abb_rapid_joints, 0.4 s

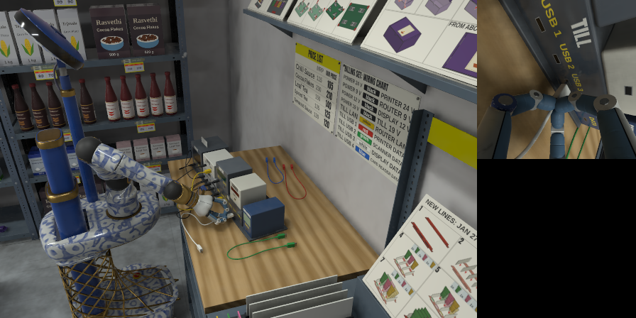R joints 123 41 73 125 24 4 -32, 410 -378 882, 77 -20 -60, 23 -80 56, 1, tips 0 -9 134, 5 3 132, -8 7 134. Torso joints 396. Base. Camera -65 -1529 1790, 37 80 -46, 90 -43 -2
MoveAbsJ [122.9,40.6,73.0,124.7,24.0,4.0,-31.6], vmax, fine, tool0;
g_MoveTo 0.7;
Set_thumb [0.0,-8.9,133.7];
Set_index [4.6,3.1,131.6];
Set_middle [-8.3,6.5,134.2];
Set_torso [396.5];
Set_base [0.0,0.0,0.0];

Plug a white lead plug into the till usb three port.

MoveAbsJ [120.4,40.4,71.8,123.8,24.4,3.5,-30.9], vmax, fine, tool0;
g_MoveTo 0.0;
Set_thumb [0.0,-1.1,128.6];
Set_index [-2.4,-1.0,126.4];
Set_middle [1.6,-0.6,126.1];
Set_base [-0.4,0.1,-0.1];
